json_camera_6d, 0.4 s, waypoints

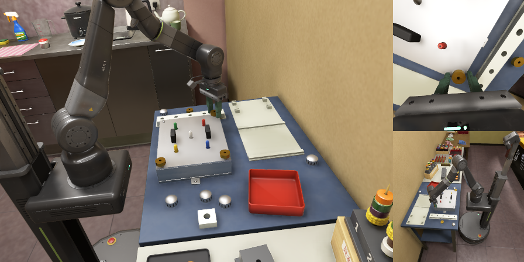R 71 -74 1078, 10 83 54, -57 -40 72, 40. Base. Camera 608, -10 -83 -54
{"arm": {"position": [0.071, -0.074, 1.078], "rotation": [-0.817, 0.378, -0.436, -0.569, -0.401, 0.718], "gripper": 0.040}, "base": [0.000, 0.000, 0.000]}

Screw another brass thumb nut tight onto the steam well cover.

{"arm": {"position": [0.071, -0.075, 1.078], "rotation": [-0.057, 0.548, -0.835, -0.993, 0.053, 0.102], "gripper": 0.040}, "base": [0.000, 0.000, 0.000]}
